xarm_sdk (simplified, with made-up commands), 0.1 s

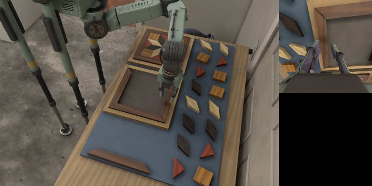R 638 -219 83, 0 0 -100, -100 10 0, 36. Base. Camera 716 -825 878, -19 58 -79, 95 31 0
arm.set_servo_cartesian([637.6, -219.0, 82.6, -179.8, 0.0, -95.6])
arm.set_gripper_position(254)
base.move(0.0, 0.0, 0.0)

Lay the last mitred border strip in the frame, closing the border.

arm.set_servo_cartesian([620.8, -268.8, 83.9, -179.8, 0.0, -109.2])
base.move(-0.2, 0.0, 0.0)
